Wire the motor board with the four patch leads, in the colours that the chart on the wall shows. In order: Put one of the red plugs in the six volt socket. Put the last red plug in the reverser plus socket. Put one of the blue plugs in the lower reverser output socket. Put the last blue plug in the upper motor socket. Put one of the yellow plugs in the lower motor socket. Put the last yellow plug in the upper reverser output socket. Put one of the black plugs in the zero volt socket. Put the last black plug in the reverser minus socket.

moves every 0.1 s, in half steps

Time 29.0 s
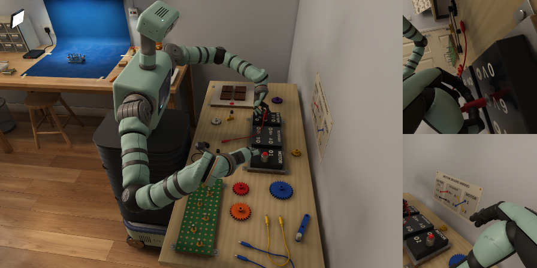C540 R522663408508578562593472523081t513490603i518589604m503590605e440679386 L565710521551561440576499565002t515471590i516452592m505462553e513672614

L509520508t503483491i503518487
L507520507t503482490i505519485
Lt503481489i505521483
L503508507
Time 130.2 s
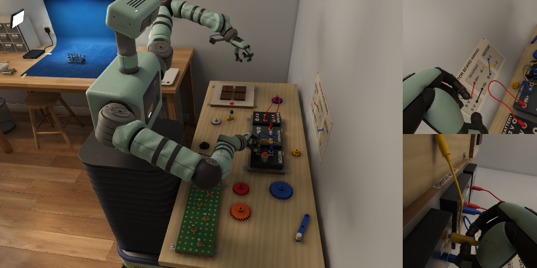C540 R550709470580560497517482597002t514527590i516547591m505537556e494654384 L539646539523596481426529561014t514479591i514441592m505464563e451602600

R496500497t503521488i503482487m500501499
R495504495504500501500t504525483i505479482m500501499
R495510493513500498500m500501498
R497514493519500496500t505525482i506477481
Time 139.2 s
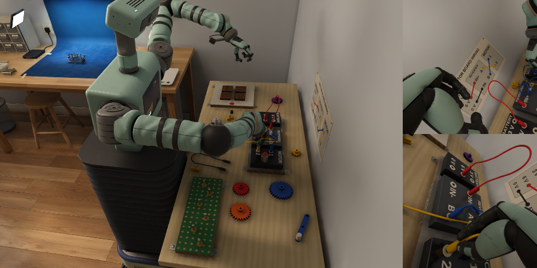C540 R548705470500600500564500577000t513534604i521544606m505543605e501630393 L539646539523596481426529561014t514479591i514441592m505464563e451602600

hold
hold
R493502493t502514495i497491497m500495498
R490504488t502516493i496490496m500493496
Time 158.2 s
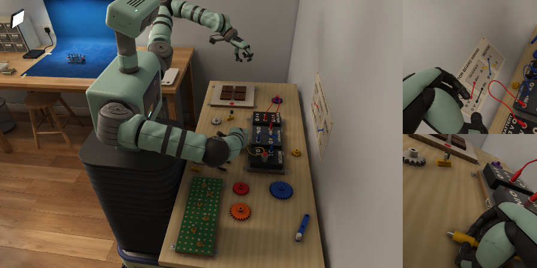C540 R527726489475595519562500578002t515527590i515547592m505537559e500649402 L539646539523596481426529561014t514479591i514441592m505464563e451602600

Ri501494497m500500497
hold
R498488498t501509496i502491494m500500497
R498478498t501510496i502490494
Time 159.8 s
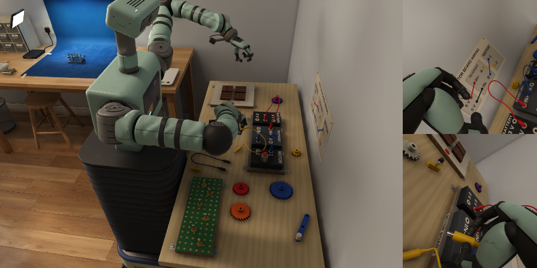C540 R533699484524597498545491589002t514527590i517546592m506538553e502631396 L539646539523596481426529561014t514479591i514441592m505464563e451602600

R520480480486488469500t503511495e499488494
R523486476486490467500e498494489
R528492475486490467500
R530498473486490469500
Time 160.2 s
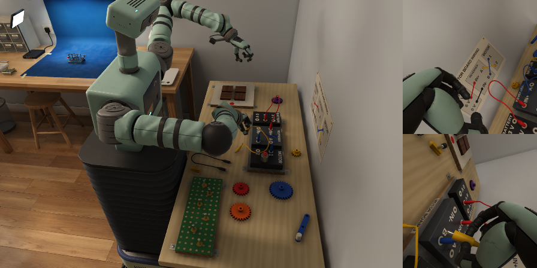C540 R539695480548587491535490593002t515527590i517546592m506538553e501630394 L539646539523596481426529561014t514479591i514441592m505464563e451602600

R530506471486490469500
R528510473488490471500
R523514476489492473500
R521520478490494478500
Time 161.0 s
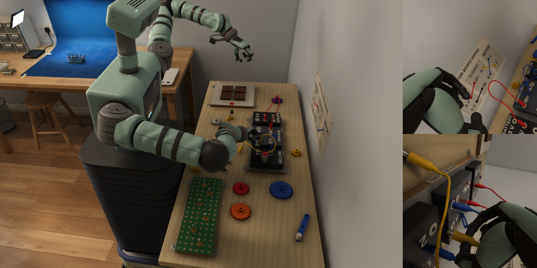C540 R551704471578561487520496598002t515527590i517546592m506538553e499642390 L539646539523596481426529561014t514479591i514441592m505464563e451602600

R498514498
hold
hold
hold
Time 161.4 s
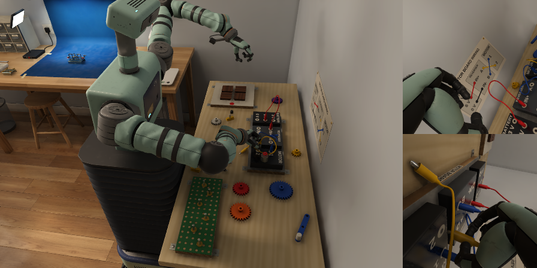C540 R551706470578561487520496598002t515527590i517546592m506538553e499644390 L539646539523596481426529561014t514479591i514441592m505464563e451602600

hold
R498498498
hold
R500502498
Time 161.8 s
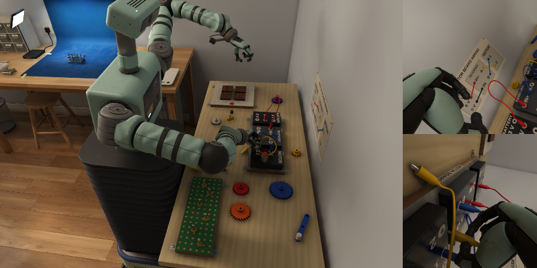C540 R551707470578561487520496598002t515527590i517546592m506538553e499644390 L539646539523596481426529561014t514479591i514441592m505464563e451602600

R503504496
R500506498
R498506500
R496504499
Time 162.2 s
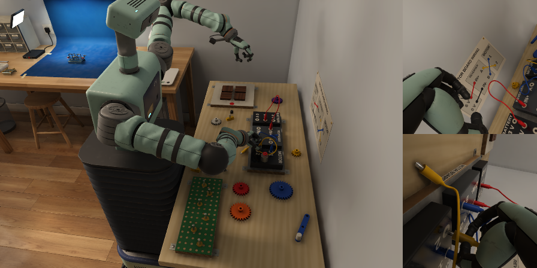C540 R552708470578561487520496598002t515527590i517546592m506538553e499645391 L539646539523596481426529561014t514479591i514441592m505464563e451602600

R495504497
R492502498
R488500498
R489500496
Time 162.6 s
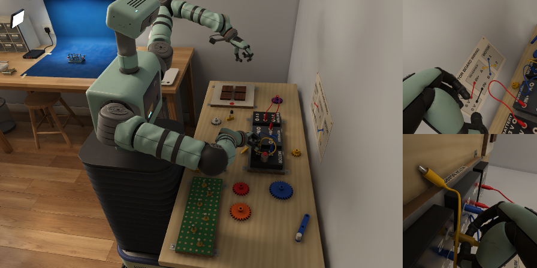C540 R551709470578561487520496598002t515527590i517546592m506538553e498646390 L539646539523596481426529561014t514479591i514441592m505464563e451602600

R491500494
R495500495
hold
hold
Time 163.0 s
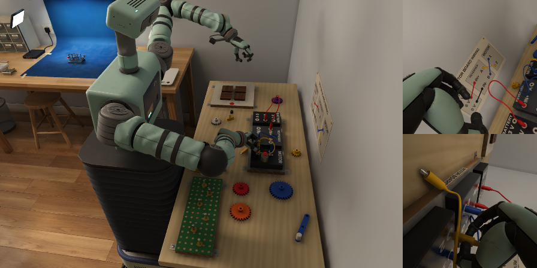C540 R550709470578561487520495598002t515528590i517546592m506538553e498646389 L539646539523596481426529561014t514479591i514441592m505464563e451602600

R497502495t501515493i502486491
Rt503523485i504479482m500500501
R495508493509500498500t505529478i506474475
R496514489517500495500
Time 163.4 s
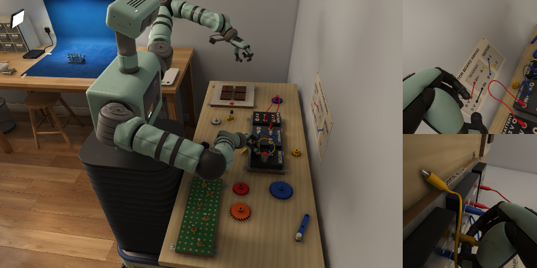C540 R550710469579561490520491598001t514529590i515546592m506538553e497648388 L539646539523596481426529561014t514479591i514441592m505464563e451602600

R497518487519500496500i507474475
R496518489521500496500t506528478i508473474m500500499
R496522489523500497500e471550482
R496526489521500496500
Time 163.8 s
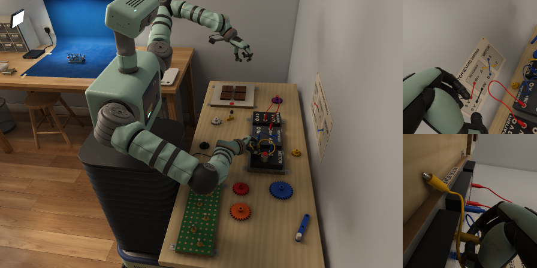C540 R549712469581559499519474595000t510532588i515550592m506538553e492658383 L539646539523596481426529561014t514479591i514441592m505464563e451602600

R498522489
Rt510524481i508470472
R499508496493500503500
R500502498485500505500
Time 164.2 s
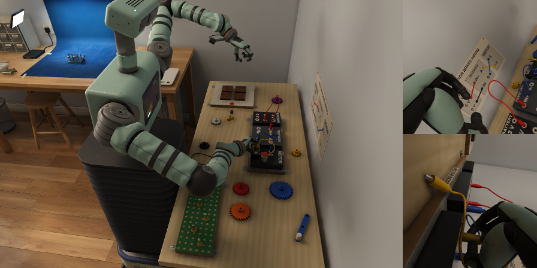C540 R549713469580560499520475595000t508534588i515551592m506538552e491660383 L539646539523596481426529561014t514479591i514441592m505464563e452602600

R501502496487500502500
R499502496
hold
hold
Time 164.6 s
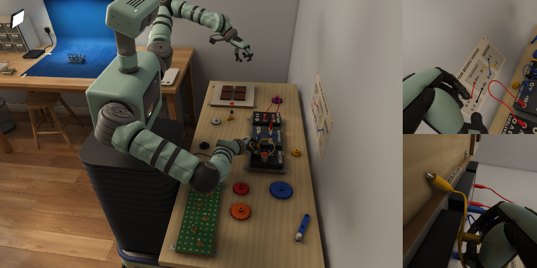C540 R549713469580560497520479596000t509534588i515550592m506538552e492657384 L539646539523596481426529561014t514479591i514441592m505464563e451602600

R500498500t510522483i508470475
R501492506t509519486i507472479
Rt508518488i506474482
R498496502500500500500t508517488i505476484
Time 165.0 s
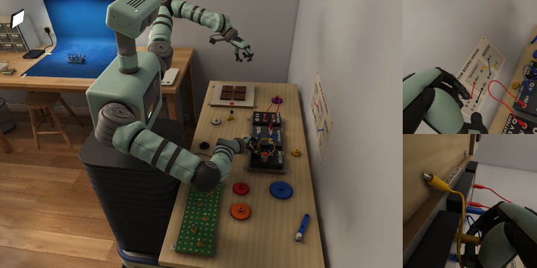C540 R550712470580560497520479596000t509531589i516547592m506538552e493657385 L540646539523596481426529561014t514479591i514441592m505464563e451602600

R496506497t508518489i505478485
R497514493t508518489i505479485
R497516493t508517490
R499512494i504480486
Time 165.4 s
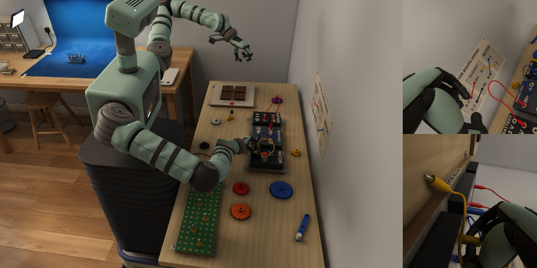C540 R549713470580559497520479596000t508531589i515547593m506538552e493658385 L539646539523596481426529561014t514479591i514441592m505464563e451602600

R499504496t508516491
R500496498i504481487
hold
R498498498
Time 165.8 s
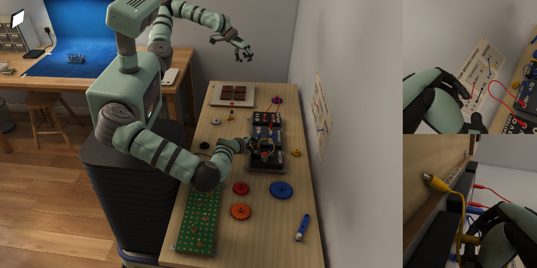C540 R550712470580560497520479596000t510530589i516547593m506538552e493657385 L540646539523596481426529561014t514479591i514441592m505464563e452602600

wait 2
Rt507516492
Rt506510495i502488491m500499502
Rt505499501i500501497m500498506
Rt504492502i498510499m500499506
Rt504490502i498512499
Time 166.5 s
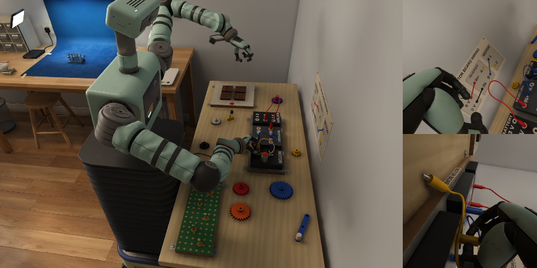C540 R550712470580560497520479596003t512528590i516550591m506536556e493657385 L539646539523596481426529561014t514479591i514441592m505464563e451602600

Rt503490502i498511500m500500504
Rt502493500i499505500m500500504
Rt502495499i500501500m499500505
Ri500499500m499501505
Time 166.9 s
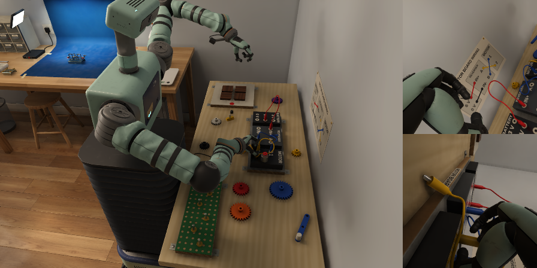C540 R549712470580560497520479596017t514519591i514559591m505536560e493657385 L539646539523596481426529561014t514479591i514441592m505464563e451602600

Rm499501506
Rt501500500i500499500
R494492499m500501505
R486484499t500501500
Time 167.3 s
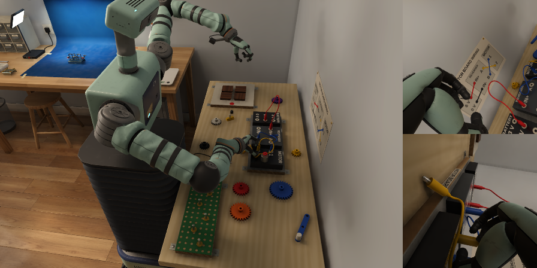C540 R549712470580560497520479596017t515518590i514559591m505536565e493657384 L539646539523596481426529561014t514479591i514441592m505464563e451602600

R475468501t500502500m500501501
R463452503t499502500m500500498e506472489
R454440505m500500497e508464489
R452436505
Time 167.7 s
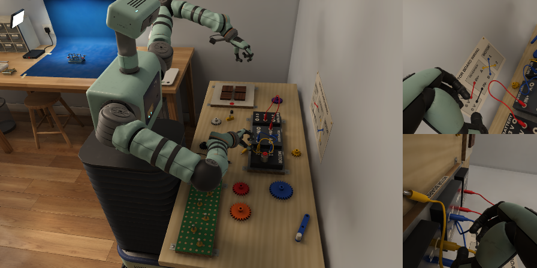C540 R542702470580560497520479596015t515520590i514558591m505537564e494651382 L539646539523596481426529561014t514479591i514441592m505464563e451602600

R454432507
R454430507t500501500
R451424510e510460502
R451420510
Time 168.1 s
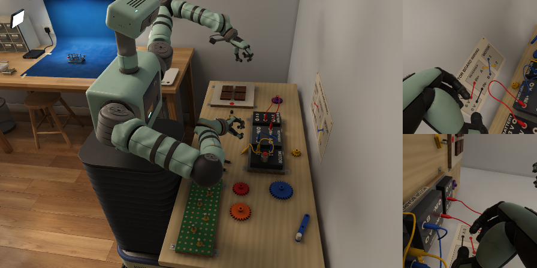C540 R531687472580560497520479596014t514521590i514558591m505537563e495644380 L539646539523596481426529561014t514479591i514441592m505464563e451602600

R460434508
R471454504
R484474501
R494490499
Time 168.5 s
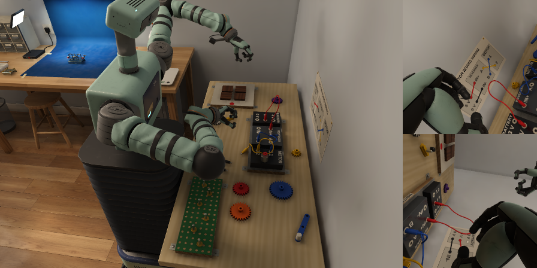C540 R525677474580560497520479596014t514521590i514558591m505537563e496639381 L539646539523596481426529561014t514479591i514441592m505464563e451602600

hold
hold
hold
R504498493500504502500
R519498479497510505500e494506491
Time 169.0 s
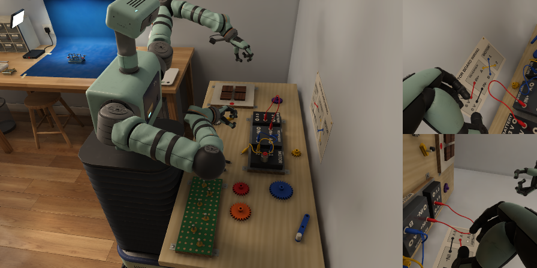C540 R526677473580560496521479596014t514521590i514558591m505537563e496639381 L539646539523596481426529561014t514479591i514441592m505464563e451602600

R537500459496518511500e485520474
R554504434494526519500e477532465
R564508405492534527500e466538456
R564514378495536536500e454546448
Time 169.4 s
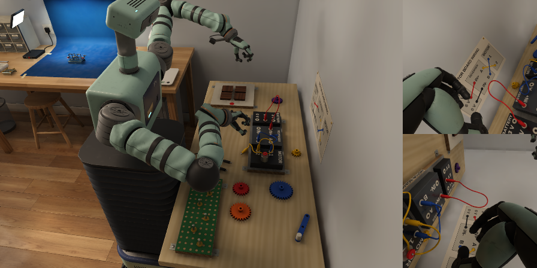C540 R537679459567571478541488590014t514521590i514558591m505537563e491645374 L539646539523596481426529561014t514479591i514441592m505464563e451602600

R552518355499536545500e443548441
R535520338504532550500e433546439
R517516328514524552500e423540437
R495508323523518550500e414534440
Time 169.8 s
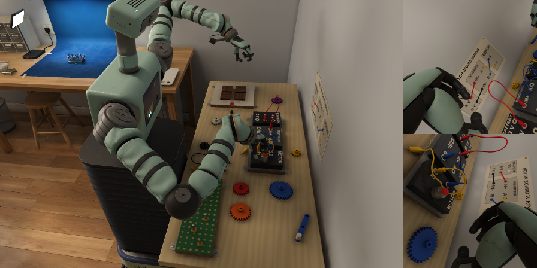C540 R544684424530591470562505578014t514521590i514558591m505537563e476655360 L539646539523596481426529561014t514479591i514441592m505464563e451602600

R476494326532512541500e409528445
R462478335539506528500e406516448
R454462348540502514500e409506455
R450446367538500502500e417498465
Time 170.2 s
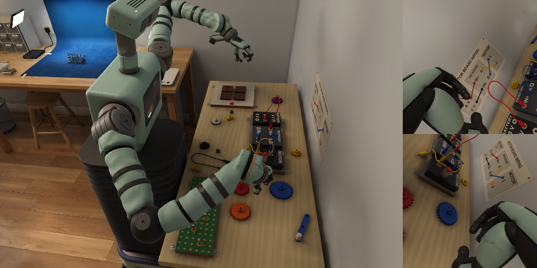C540 R537680389508600497565497576014t514521590i514558591m505537563e455659348 L539646538523596481426529561014t514479591i514441592m505464563e451602600

R452438386534498493500e428492471
R458438408527498487500
R463444429521498486500
R473456454515498489500
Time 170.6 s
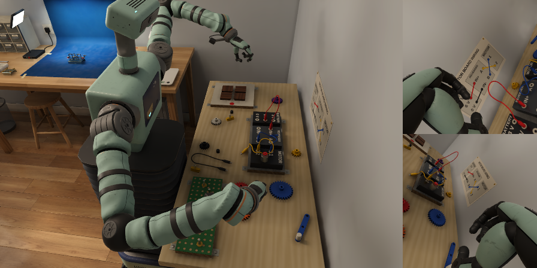C540 R527667368516597520562475574014t514521590i514558591m505537563e441656343 L539646538523596481426529561014t514479591i514441592m505464563e451603600

R486476477507500493500
R495490493
hold
hold
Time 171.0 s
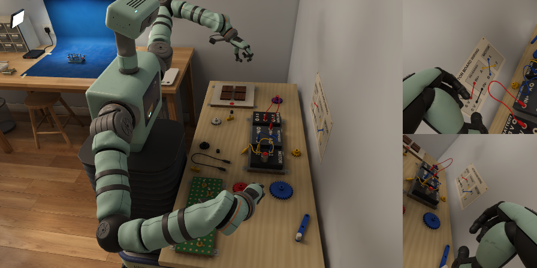C540 R526664365519595523561470573014t514521590i514558591m505537563e439656342 L539646538523596481426529561014t514479591i514441592m505464563e451603600

hold
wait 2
R497498504
hold
hold
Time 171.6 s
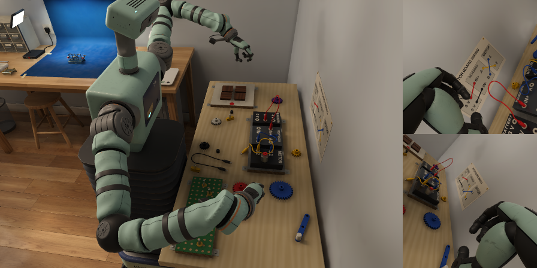C540 R526664365519596523562470573014t514521590i514558591m505537563e439656342 L539646538523596481426529561014t514479591i514441592m505464563e451603600

L498500498
L497512485502506498500
L494528470504512499500
L492546449509518498500
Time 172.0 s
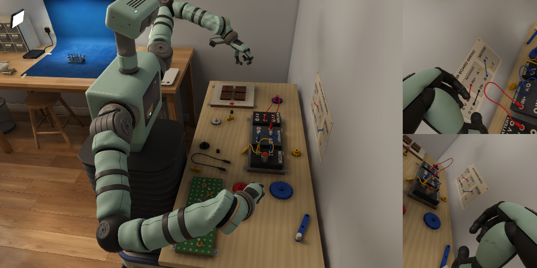C540 R526664365519596523562470573014t514521590i514558591m505537563e439656342 L539649535522596482429529564014t514479591i514441592m505464563e454603600

L493556435511524496500
L490558427511526498500
L489556422509526498500
L490554420509526496500
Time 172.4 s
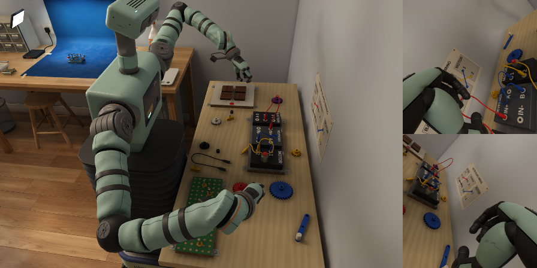C540 R526664365519596523562470573014t514521590i514558591m505537563e439656342 L538663519521597486443524579014t514479591i514441592m505464563e470609599

L490552420511526496500
L491554425511526496500
L490556427511526496500
L490560431511528496500e575550460
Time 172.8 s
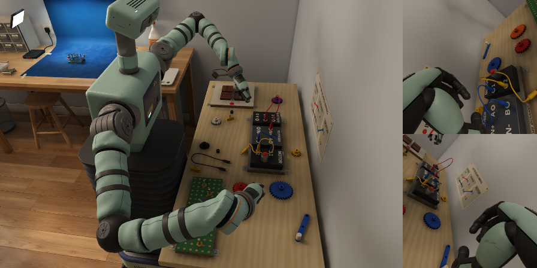C540 R526664365519596523562470573014t514521590i514558591m505537563e439656342 L536676502521597490461518590014t514479591i514441592m505464563e489620593

L490564437511528496500e568546457
L491568443509526496500
L492572449509526496500
L494574458511526496500
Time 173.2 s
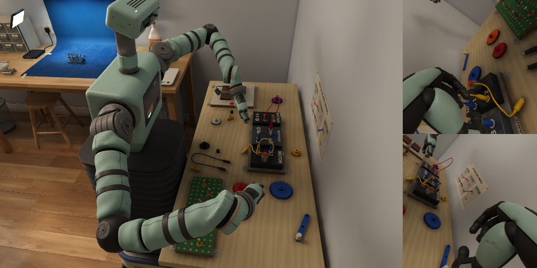C540 R526664365519596523562470573014t514521590i514558591m505537563e438656342 L535689490522597493479512597014t514479591i514441592m505464563e502631583

L495578464511526496500
L494578468511526496500
L493576474511524496500
L495558485509520498500
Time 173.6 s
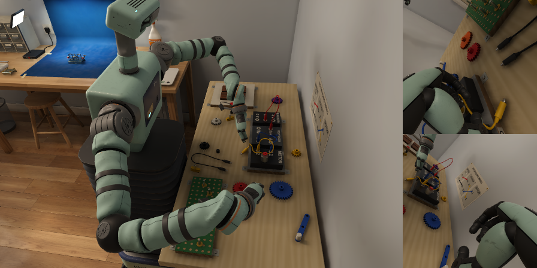C540 R526664365519596523562470573014t514521590i514558591m505537563e438656342 L534710481523597497501503600014t514479591i514441592m505464563e509642572

L497534495504514499500
L498514502502508498500
hold
hold
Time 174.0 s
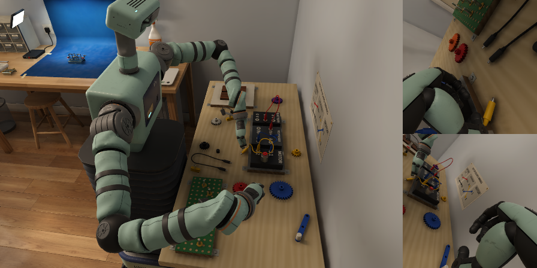C540 R526664365519596523562470573014t514521590i514558591m505537563e438656342 L534715481524597498509500600014t514479591i514441592m505464563e511644570

L498498502
L500502502
L504516501
L508532500
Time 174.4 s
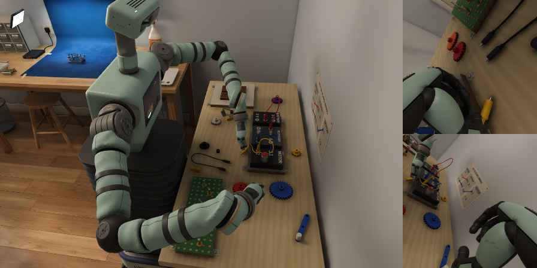C540 R526664365519596523562470573014t514521590i514558591m505537563e438656342 L535718480524597498508500600014t514479591i514441592m505464563e511645569

L510538500
L508534500
L506528499
L504522503
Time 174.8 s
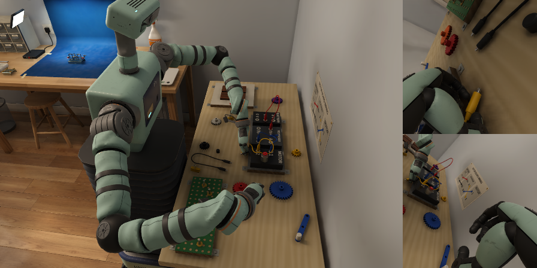C540 R526664365519596523562470573014t514521590i514558591m505537563e438656342 L537726480524597498508500600014t514479591i514441592m505464563e511650567

L497512505
L492502509500498500500
L487498512499494506500
L485498513497490514500
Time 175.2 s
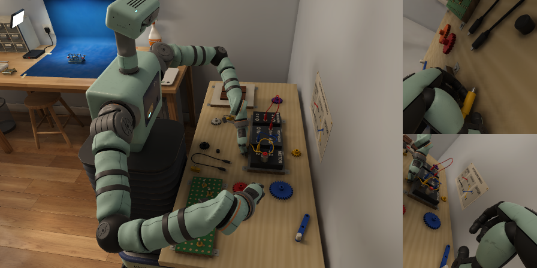C540 R526664365519596523562470573014t514521590i514558591m505537563e438656342 L535727482521598498505501600014t514479591i514441591m505464563e510651568

L487498514499488516500i500501500
L489498512499488516500
L488498510499488516500
L488498508499488516500
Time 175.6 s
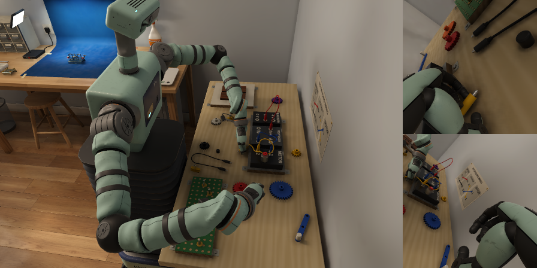C540 R526664365519596523562470573014t514521590i514558591m505537563e438656342 L532727484508600499496502600014t514479591i514442591m505464563e510650569

L490498508499488516500
L492496509499488516500
L493496507499488516500
L491498506498488518500
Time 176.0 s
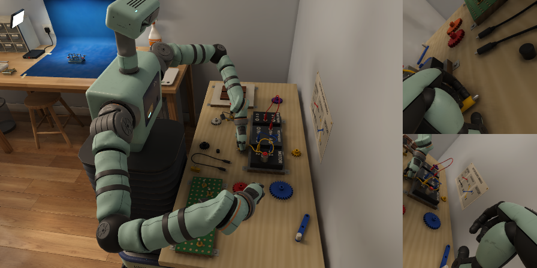C540 R526664365519596523562470573014t514521590i514558591m505537563e438656342 L531727485497600498487502599014t514479591i514442591m505464563e509649570

L491498506498484522500
L493498507498482522500
L495496503499490514500
hold
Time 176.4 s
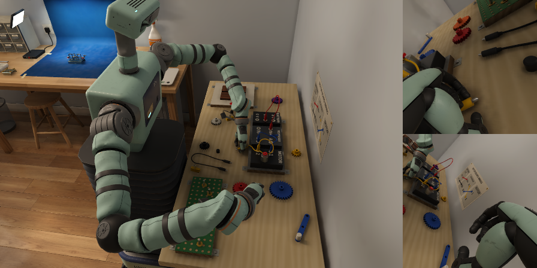C540 R526664365519596523562470573014t514521590i514558591m505537563e438656342 L529727486483598496477500597014t514479591i514442591m505464563e509649571

L498498502
hold
hold
hold
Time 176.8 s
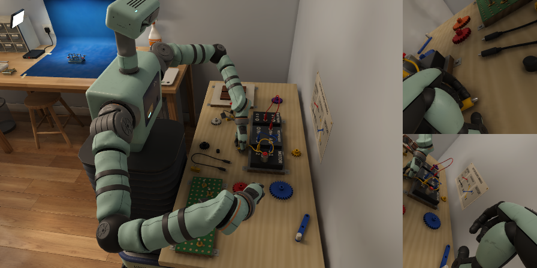C540 R526664365519596523562470573014t514521590i514558591m505537563e438656342 L529727486483598496477500597014t514479591i514442591m505464563e509649571

hold
hold
L500494502500504502500m499500500
L500490502499510506500
L509490498498514508500
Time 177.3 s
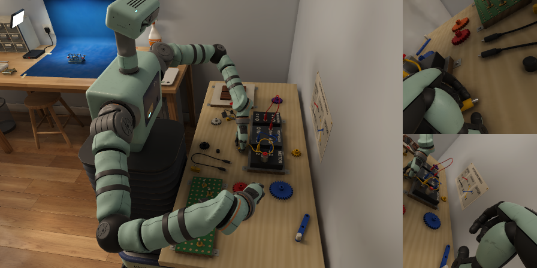C540 R526664365519596523562470573014t514521590i514558591m505537563e438656342 L529726486481598496481500598014t514479591i514442591m505464563e509649570

L517494495498520510500
L520498494500522510500
L520500494498520510500
L511500496499512506500
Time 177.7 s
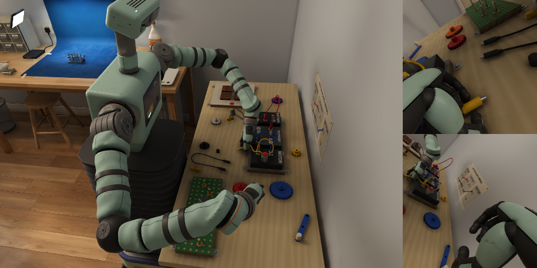C540 R526664365519596523562470573014t514521590i514558591m505537563e438656342 L533726485473596499496500600014t514479591i514442591m505464563e511653565

L502500500
L498500502
hold
Lm501500500
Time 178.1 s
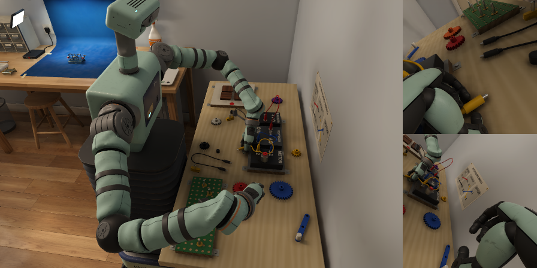C540 R526664365519596523561470573014t514521590i514558591m505537563e438656342 L533726485472596499497500600014t514479591i514442591m505464563e511654564

hold
hold
hold
hold
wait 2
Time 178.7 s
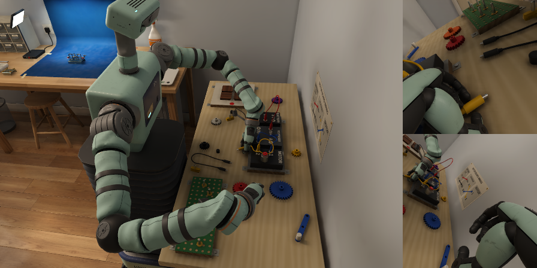C540 R526664365519596523562470573014t514521590i514558591m505537563e438656342 L533726485472596499497500600014t514479591i514442591m505464562e511654564

L504498501t500497500i500503500
L506500499t500495500i500505500
hold
Li500505500
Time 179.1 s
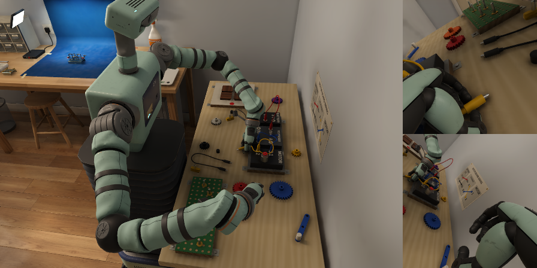C540 R526664365519595523561470573014t514521590i514558591m505537563e438656342 L534727484473596499498500600008t514476591i515446592m505464562e512655563

Lt500498500i500505500
Li500505500
Lt500498500i500505500
Lt500497500i500505500
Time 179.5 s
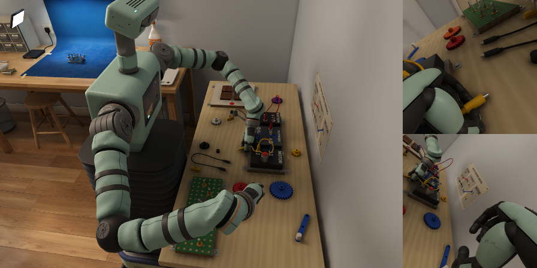C540 R526664365519596523561470573014t514521590i514558591m505537563e439656342 L534727484473596499498500600004t514474591i515451592m505464562e512655563

Lt500500499i500501499
Lt501498498i501503498m500499499
Lt501496497i501505496m500500497
Lt501495497
